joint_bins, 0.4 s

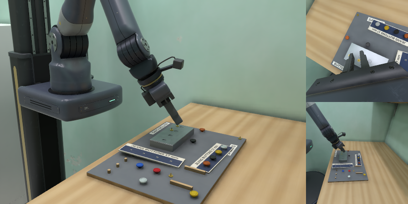R joints 12 39 106 62 32 67, 506 10 67, 37 39 -84, 74 -68 1, 20. Torso joints 473. Camera 934 -668 355, -58 76 -29, 80 61 2

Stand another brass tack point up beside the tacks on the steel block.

101 148 85 105 127 180 46 128
